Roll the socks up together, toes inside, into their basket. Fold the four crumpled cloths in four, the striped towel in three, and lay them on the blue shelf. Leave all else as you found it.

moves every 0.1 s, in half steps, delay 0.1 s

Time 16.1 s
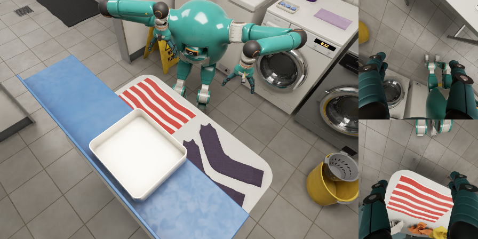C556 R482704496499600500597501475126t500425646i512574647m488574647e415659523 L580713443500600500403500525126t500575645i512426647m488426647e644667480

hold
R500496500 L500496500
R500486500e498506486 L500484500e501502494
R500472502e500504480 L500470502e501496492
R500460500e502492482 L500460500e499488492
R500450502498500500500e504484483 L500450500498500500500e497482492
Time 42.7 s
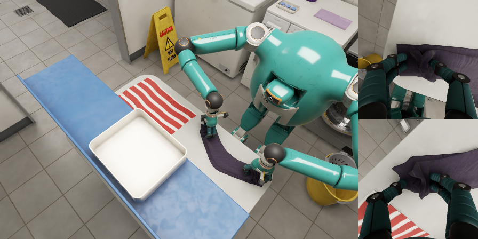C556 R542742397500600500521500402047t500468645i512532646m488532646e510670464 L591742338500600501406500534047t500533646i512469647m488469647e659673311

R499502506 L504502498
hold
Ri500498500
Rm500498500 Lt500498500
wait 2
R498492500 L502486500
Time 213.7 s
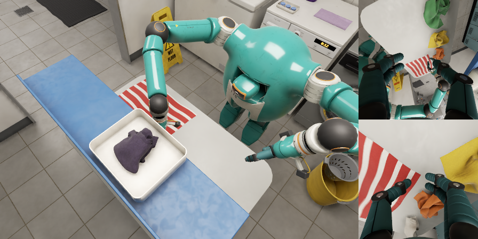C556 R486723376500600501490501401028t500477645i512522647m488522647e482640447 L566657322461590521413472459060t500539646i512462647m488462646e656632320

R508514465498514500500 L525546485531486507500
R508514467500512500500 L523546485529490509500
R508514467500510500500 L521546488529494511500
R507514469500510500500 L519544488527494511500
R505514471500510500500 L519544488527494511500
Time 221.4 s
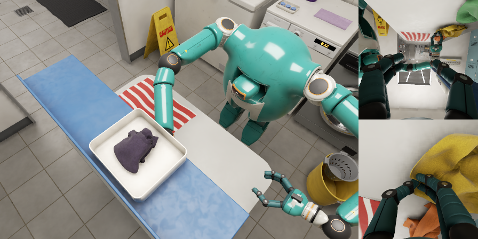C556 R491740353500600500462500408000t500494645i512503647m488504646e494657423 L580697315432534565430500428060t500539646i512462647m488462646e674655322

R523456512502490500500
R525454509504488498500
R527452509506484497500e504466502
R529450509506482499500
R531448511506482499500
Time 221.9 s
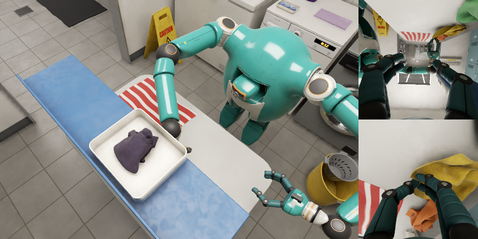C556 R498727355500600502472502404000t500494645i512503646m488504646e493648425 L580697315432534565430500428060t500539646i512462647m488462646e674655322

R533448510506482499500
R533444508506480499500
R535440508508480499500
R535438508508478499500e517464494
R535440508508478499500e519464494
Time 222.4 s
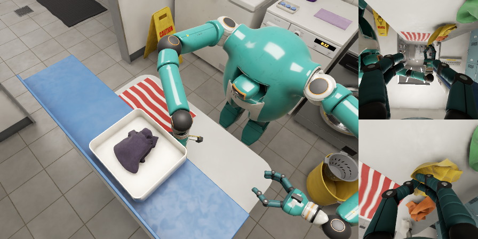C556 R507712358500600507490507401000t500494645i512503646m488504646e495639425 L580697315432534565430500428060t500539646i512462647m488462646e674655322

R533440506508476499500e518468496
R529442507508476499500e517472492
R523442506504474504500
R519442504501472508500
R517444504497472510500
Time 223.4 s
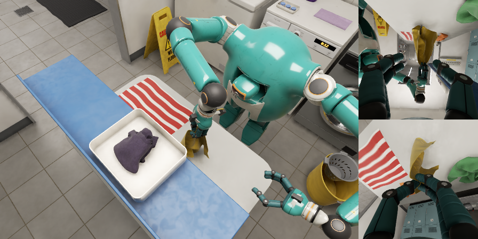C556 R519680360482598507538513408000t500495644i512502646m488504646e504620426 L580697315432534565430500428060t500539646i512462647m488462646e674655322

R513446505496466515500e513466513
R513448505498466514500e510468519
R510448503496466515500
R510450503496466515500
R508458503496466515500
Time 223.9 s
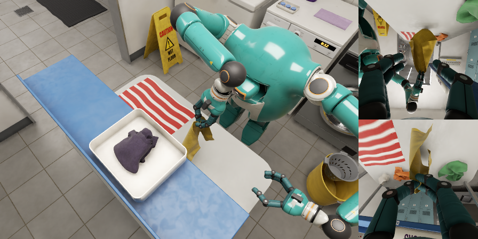C556 R522665361469595495562517424000t500495644i512502646m488504646e507611430 L580697315432534565430500428060t500539646i512462647m488462646e674654322

R506458503496466515500t500528481
R504460504496466515500
R502464504498466514500
R502466504500466514500
R502470504502466514500e500484520
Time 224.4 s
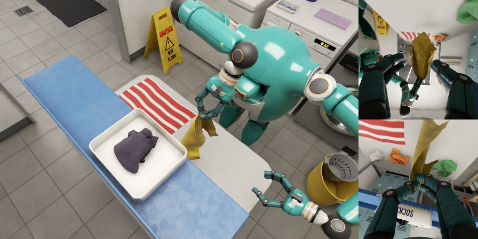C556 R523654362460590481581524446000t500496644i512502646m488504646e507606436 L580697315432534565430500428060t500539646i512462647m488462646e674655322

R502470504502466514500e498484522
R502470504502468514500e498488518
R500472502501468512500e494492519
R500478502501468512500i500477486
R500474502501470512500
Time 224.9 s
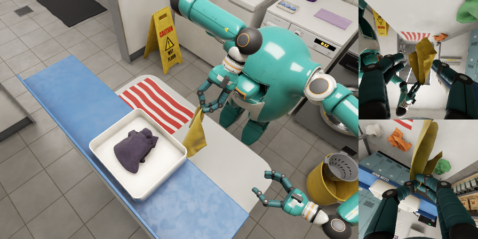C556 R524646362457585469590535473000t500496644i512501646m488504646e506602441 L580697315432534565430500428060t500539646i512462647m488462646e674655322

R500476502501472512500
R502478502501472512500
R500480502501472512500
R500482502501474510500
R500484502501474510500
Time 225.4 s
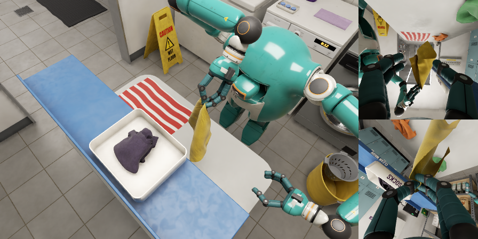C556 R524639362458581458589546498000t500496644i512501646m488504646e504602445 L580697315432534565430500428060t500539646i512462647m488462646e674655322

R500486502501476510500
R500486502501478508500
R500486500501478508500e492498519
R498488500501478508500
R500492502501478508500
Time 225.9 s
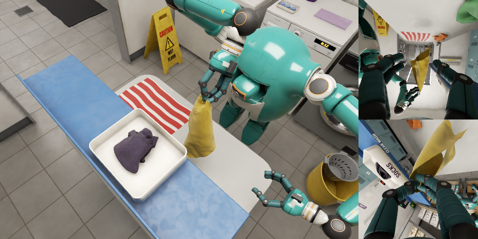C556 R524635363462578450583553518000t500496644i512501646m488504646e502602449 L580697315432534565430500428060t500539646i512462647m488462646e674655322

R500492502499480508500
R500492500499482508500
R500492500501482508500
R500494500501482508500
R498496500501482508500
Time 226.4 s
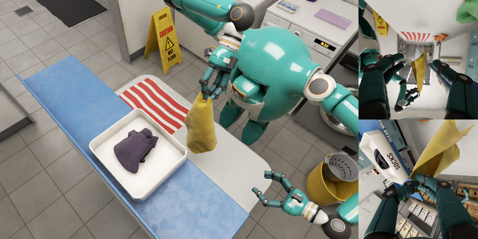C556 R524633363466575444574558533000t500496644i512501646m488504647e499603453 L580697315432534565430500428060t500539646i512462647m488462646e674655322

R498496502501482506500
R500496502501484506500
R500496500500490504500
hold
hold
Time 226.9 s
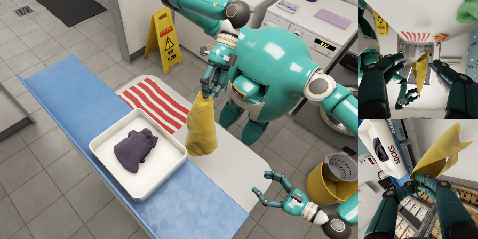C556 R524632363469574440566562543000t500496644i512501646m488504647e497604455 L580697315432534565430500428060t500539646i512462647m488462646e674655322

hold
hold
hold
hold
hold
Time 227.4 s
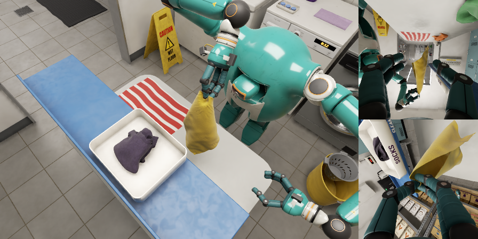C556 R524632363470574440565562543000t500496644i512501646m488504647e497604455 L580697315432534565430500428060t500539646i512462647m488462646e674655322

hold
hold
hold
hold
hold
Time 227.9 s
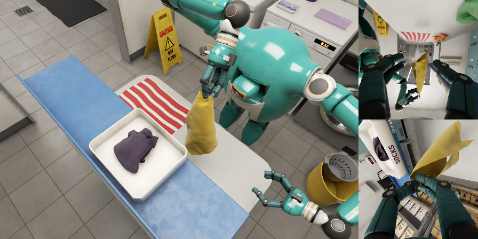C556 R524632363470574440565562543000t500496644i512501646m488504647e497604455 L580697315432534565430500428060t500539646i512462647m488462646e674655322

hold
hold
hold
hold
hold
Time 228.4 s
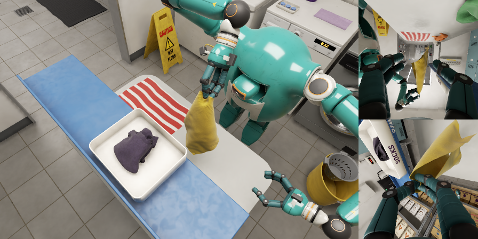C556 R524632363470574440565562543000t500496644i512501646m488504647e497604455 L580697315432534565430500428060t500539646i512462647m488462646e674655322

hold
hold
hold
hold
hold
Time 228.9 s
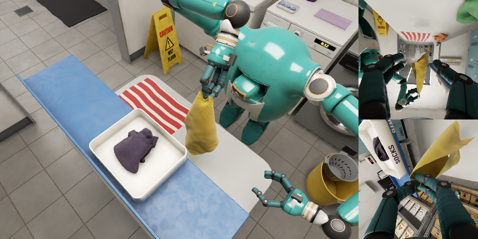C556 R524632363470574440565562543000t500496644i512501646m488504647e497604455 L580697315432534565430500428060t500539646i512462647m488462646e674655322

hold
hold
hold
hold
hold
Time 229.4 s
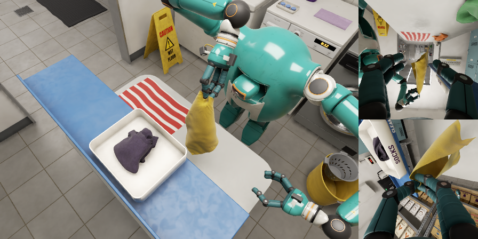C556 R524632363470574440565562543000t500496644i512501646m488504647e497604455 L580697315432534565430500428060t500539646i512462647m488462646e674655322

hold
hold
hold
hold
hold
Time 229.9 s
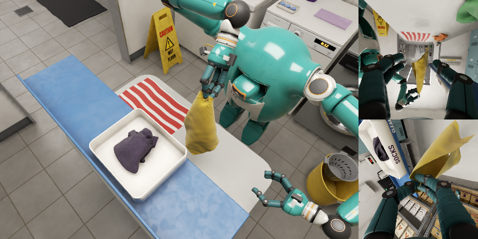C556 R524632363470574440565562543000t500496644i512501646m488504647e497604455 L580697315432534565430500428060t500539646i512462647m488462646e674655322

hold
hold
hold
hold
hold
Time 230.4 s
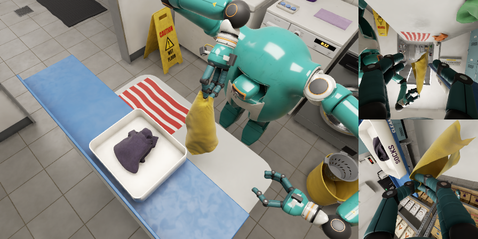C556 R524632363470574440565562543000t500496644i512501646m488504647e497604455 L580697315432534565430500428060t500539646i512462647m488462646e674655322

hold
hold
R498502500500504500500 L494500505500498500500t500495500i500505500m500505500
R496504498500510500500 L491498511500496500500
R496504496500512500500 L489498513500496502500t500495500i500505500m500505500
R496504496500512500500 L491498511500496502500t500495500i500505500m500505500
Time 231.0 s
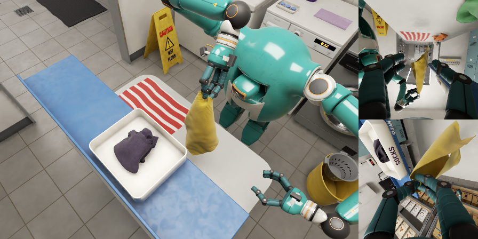C556 R524632363468574441567562541000t500496644i512501646m488504647e497604454 L579697316432534565431500427054t500536646i512465647m488465646e675654322

R496506496500512502500 L489498511502494502500t500495500i500505500m500505500
R494506497500514502500 L489496513502494502500t500498500i500501500m500501500
R494504497500516500500 L487496513500494500500t500491498i500506499m500506499
R494504497500516500500e515490488 L488496515500494500500t500498500i500502500m500502500
R494506497500516500500 L486496518500494502500t500492498i500506499m500506499
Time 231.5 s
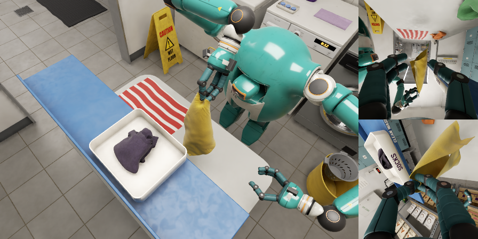C556 R522633362460574446572562532000t500496644i512501646m488504647e500603451 L576696319428533561435500424043t500530646i512470647m488470646e677653323

R494506497500518500500 L486496518502492502500t500502500i500500501m500500501
R491508495500520500500 L486498518502492502500t500502500i500499500
R491508495500522500500 L484496518500492502500t500504501
R491508495500522500500 L482496520500492502500i500499500
R491508495500522500500 L482494522502492504500
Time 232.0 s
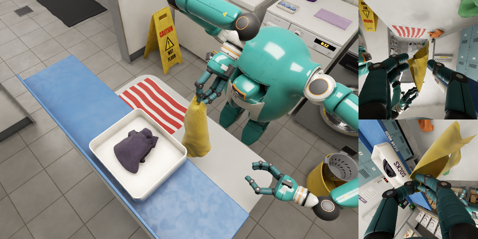C556 R520635361451574453576562519000t500496644i512501646m488504647e504601447 L572695324424531557440499420039t500528645i512472647m488472647e678652324

R491508495502524500500 L482494522502492504500
R491508493502524500500 L480496522500492502500
R491508493500524500500 L480496522500490502500
R489510493500526500500 L480496522502490502500
R489508495500526500500e522496479 L480494522502490502500
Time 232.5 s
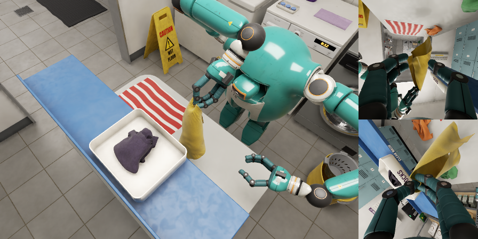C556 R517637360443574465579562502000t500496644i512502646m488504647e508601441 L567694330418528550447499415040t500529645i512472647m488472647e680651325

R489508495500524500500 L480494522502490502500
R489508495500524500500 L481496524500492504500
R489510493500524500500 L481496524500492504500
R489508493500524500500 L480496522502490502500e496496498
R491508493500524500500 L482494520502490502500
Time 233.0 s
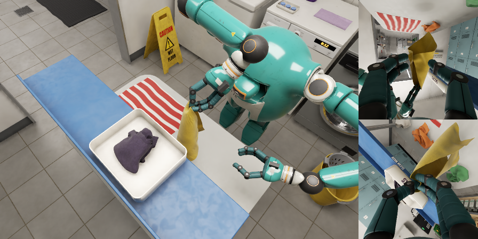C556 R514640359436574480577562484000t500496644i512502646m488504647e513601434 L561692336414526544455499411040t500529645i512472647m488472647e680651325

R491508495500522500500e524498481 L482494520500492502500
R491508495500520500500e529492485 L484496520500492502500
R491506495500520500500e527494487 L484496520502492502500
R491506495500518500500 L484496518502494502500
R491506495498518500500 L486496516500494502500
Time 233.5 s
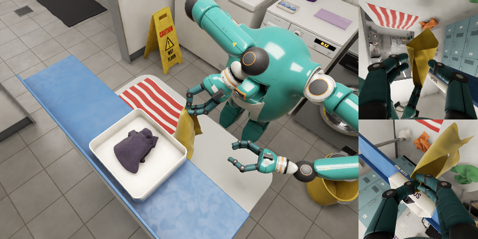C556 R511642357433574493572562469000t500496644i512502646m488504647e520601429 L557691341410524537462500407040t500529645i512472647m488472647e679652324

R494506497500516500500 L488496515500494502500
R494506497500516500500 L488498515502494502500
R494504497500514500500e518502484 L489498513502494502500
R493506495500514500500 L489498513500494502500
R496504496500514500500e521500488 L489496511500494502500
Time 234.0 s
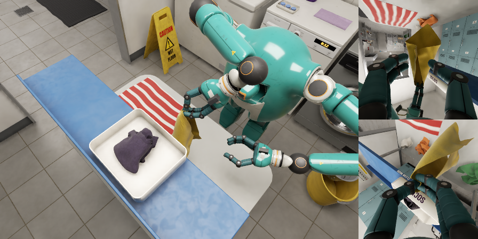C556 R509643357433574503567562458000t500496644i512502646m488504647e523603425 L553690345408522532467500406040t500529645i512472647m488472647e678655323

R494506497500514500500 L489498511
R496502496500510500500 L491498511500496500500
R496506498500506500500 L495500507
hold
hold
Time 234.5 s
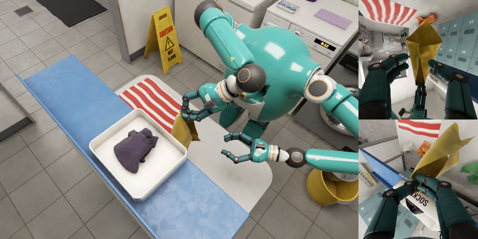C556 R508645356434574510562562452000t500496644i512502646m488504647e527604422 L551690348406521528471500404040t500529645i512472647m488472647e677658323

hold
L500500500
hold
hold
hold
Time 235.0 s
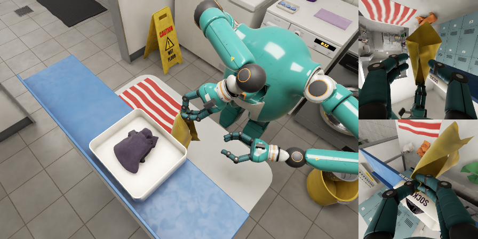C556 R508644356434574510562562452000t500496644i512502646m488504647e527604422 L551690348406521528471500404040t500529645i512472647m488472647e677658323

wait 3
L489500505502498500500t500498500i500502500m500503500
L477500509502496500500t500497499m500504499
L469500513502496498500t500487496i500510497m500511497
L467500514502494496500t500497499i500502499m500503499
L463502514502494496500t500489497i500509498m500509498
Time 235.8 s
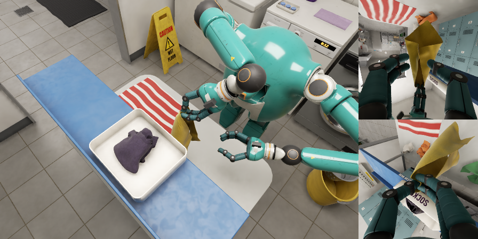C556 R508644356434574510562562452000t500496644i512502646m488504647e527604422 L546690350406522526473501404033t500525644i512475646m488476646e673660321

L459502515504494496500t500504502i500498501m500497501
L455502515504492496500
L453504515504492496500i500496502
L453506513502494498500i500498501
L455506511
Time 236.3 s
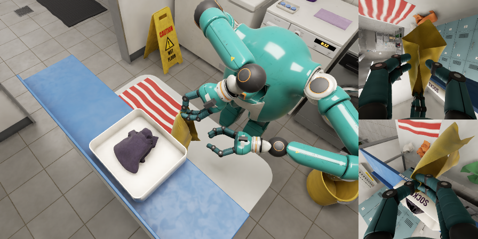C556 R508644356434574510562562452000t500496644i512502646m488504647e527604422 L535690354405525521480505402030t500524645i512477646m488477646e660665316

L461508508
L466510506
L470510505
L474506505
L486504502
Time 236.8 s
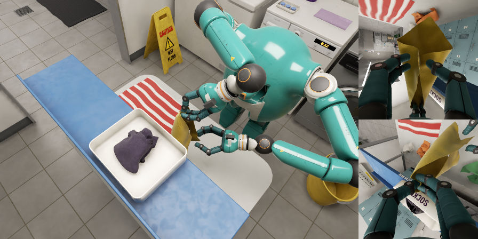C556 R508644356433574510562562452000t500496644i512502646m488504647e527604422 L525693356405525520481505402032t500525645i512476647m488477646e648670315

L496502500
hold
hold
Lt500496500i500505500m500504500
hold
Lt500496500i500505500
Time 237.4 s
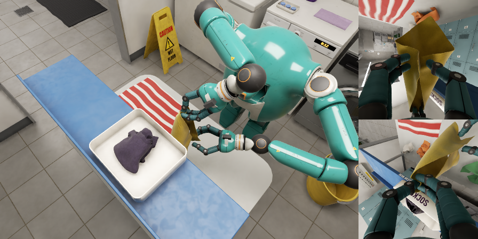C556 R508644356434574510562562452000t500496644i512502646m488504647e527604422 L523693356405525520481505402031t500524645i512476647m488477646e646671315

Lt500496500i500505500m500504500
Lt500496500i500505500m500504500
Lt500496500i500505500
Lt500496500i500505500m500504500
Lt500496500i500505500m500504500
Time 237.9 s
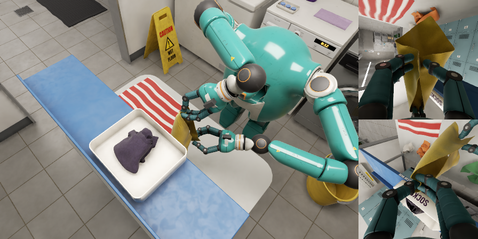C556 R508644356434574510562562452000t500496644i512502646m488504647e527604422 L523693356405525520481505402017t500518645i512484647m488483646e646671315

Lt500496500i500505500m500504500
Lt500496500i500505500m500504500
Lt500496500i500505500m500504500
Lt500496500i500505500m500504500
Lt500496501i500505500m500504501
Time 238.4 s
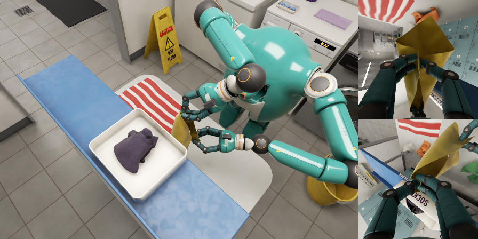C556 R508644356434574510562562452000t500496644i512502646m488504647e527604422 L523693356405525520481505402005t500512645i512491647m488488646e646671315

Lt500496501i500505500m500504501
Lt500496500i500505500m500505500
Lt500494500i500505500m500506500
Lt500493499m500507499
Lt500495499
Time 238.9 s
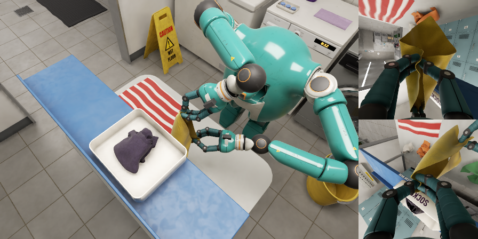C556 R508644356434574510562562452000t500496644i512502646m488504647e527604422 L523693356405525520481505402000t500508646i512496648m488494647e646671315

Lt500485493i500513494m500512495
Lt500474484i500522488m500521489
Lt500466476i500529482m500528483
Li500527483
Li500524485
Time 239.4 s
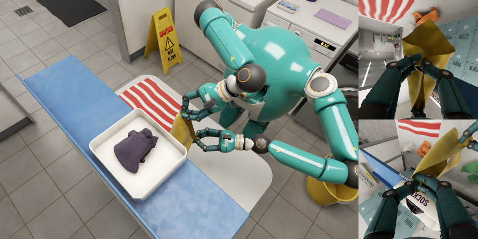C556 R508644356434574510562562452000t500496644i512502646m488504647e527604422 L523693356405525520481505402000t500506646i512500646m488495647e646671315

Lt500468478
hold
hold
hold
hold
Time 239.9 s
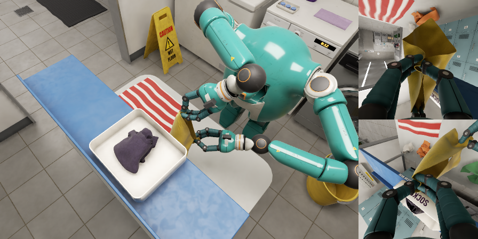C556 R508644356434574510562562452000t500496644i512502646m488504647e527604422 L523693356405525520481505402000t500505646i512502646m488495647e646671315

hold
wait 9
R500502504498506496500 L506500499498502496500
R501504508495512492500 L510498497497504494500
R501504510493514493500e495498507 L511496495497504494500
R501504510493514493500e501492508 L511498495495504492500
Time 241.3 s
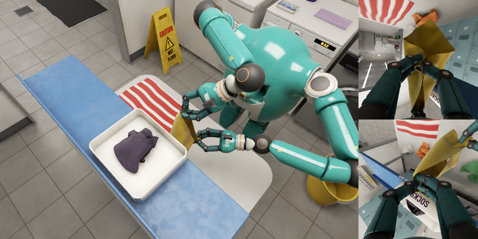C556 R508645357436576511561559448000t500496644i512502646m488504647e526604422 L524693356406527521480504402000t500505646i512502646m488495647e647667314

R501504510493514493500e503488512 L514498496495504492500
R503504510491514491500e497490512 L514496496495504492500
R503506512491514491500e491494511 L513496494495506492500
R501506512491516491500 L513496494495506492500
R501506512491518489500 L513496494495506490500
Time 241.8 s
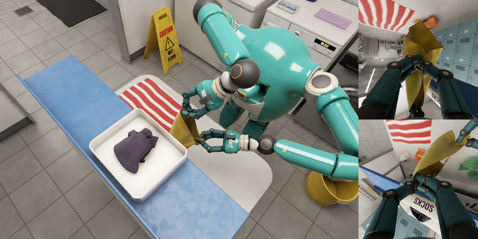C556 R509647360443581513558551436000t500496644i512502646m488504647e525602424 L528693355409534523476502403000t500505646i512501646m488495647e648656314

R501508512491518489500 L515496494495506490500
R504508514491518489500 L515496492495506490500
R504508514491518489500 L517496494495506490500
R504508514489520487500 L518494496493506489500
R504510514489520487500 L518494496493506489500
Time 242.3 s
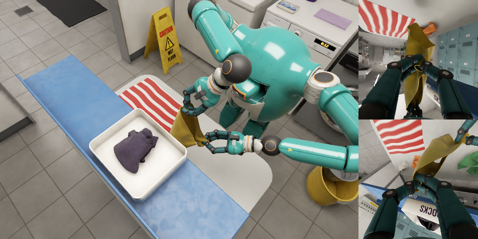C556 R510649363453587514550539423000t500496644i512502646m488503647e521602427 L532692353413542526471499404000t500505646i512501646m488495647e649641316

R504510516489522487500 L516494496493508489500
R504512516489524487500 L517496494493508489500
R504512516486524485500 L517494494493508487500
R506512515486524485500e477494529 L519492492493506487500e471408547
R506510517486524485500 L519488492491506487500e479424545
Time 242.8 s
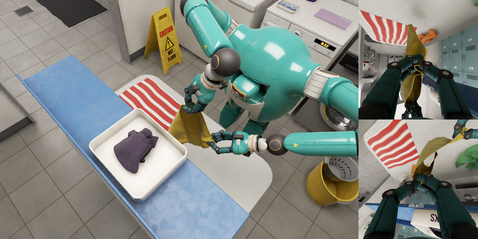C556 R511652367467594512537524410000t500496644i512502646m488503647e514602433 L537690352420553529464497407000t500505646i512501646m488495647e646619324

R506512515486524485500 L521490494491508487500e490446535
R506514513486526483500 L522494496492508485500e499466524
R507514513486526483500 L519494494492508485500e508476517
R508516515486526483500 L519494494491506487500e511484513
R508516515488528483500e467512530 L520492496491506489500e513488511
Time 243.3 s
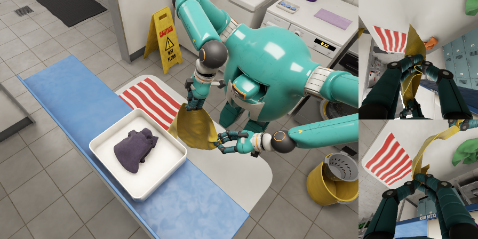C556 R513656371482598505517508402000t500496644i512502646m488503647e508601441 L543688350429564530457494410000t500505646i512501646m488495647e644606332

R508514515488528485500 L520490498491506491500e517492508
R507518513488528485500 L520492496491506491500e517494506
R509516513488526485500 L518490498491504491500e515492508
R507516513488526483500 L516488498491504491500e513490511
R506520513488526483500 L518490498491506491500e511492509
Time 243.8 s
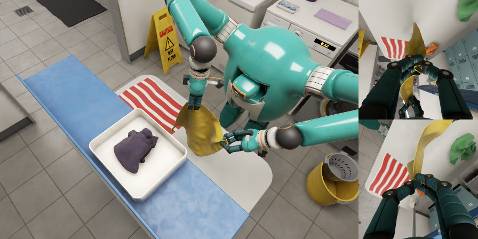C556 R516660374495600497494497400000t500496644i512503646m488503647e501603449 L548685349436571528452491413000t500505646i512501646m488495647e649603334

R507516513488526485500 L516488498491506491500e511492509
R507514513489524487500 L514486498491506491500e509490509
R507520513491524487500 L516492498493504491500e507492509
R507516511491522487500 L514488498491504493500e509490511
R505516511491522487500 L514490500493504493500e507494507
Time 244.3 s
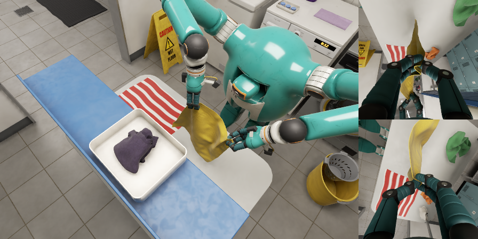C556 R519665378507599485467488406000t500496644i512503646m488503647e495605459 L552682348443579525447488416000t500505646i512501646m488495647e652601337

R505514511491520487500 L512486501493506493500e507492507
R505516510491520489500 L512490499493504493500e505494506
R505516510491520489500 L510492499493504495500e505496506
R507514509491518489500 L510490501493504495500e504500504
R507514507493516491500 L510490501493504493500e504498504
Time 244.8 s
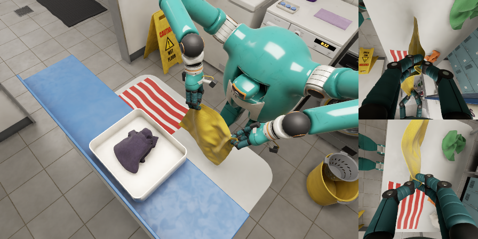C556 R521669381514596474449484416000t500496644i512502646m488503647e492606467 L556680348449583522443486419000t500505646i512501646m488495647e654599339

R505512508493516491500 L508490501495504494500e504498504
R505512508493516491500 L508492501495504494500e504500502
R503512508493516493500 L508492501495502494500e504502500
R505510506493514493500 L506490501496502496500e504500500
R505512506493514493500 L506492501496504496500e504502500
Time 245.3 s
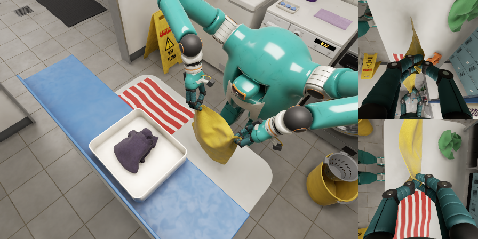C556 R522673382517592465435484426000t500496644i512502646m488503647e490608473 L559677348455587519439485422000t500505646i512501646m488495647e655600339

R505514508495514490500 L506494499495504494500e502504498
R503512508495512492500 L506494499495502494500
R502502504496508496500
R502502502 L502498502
hold
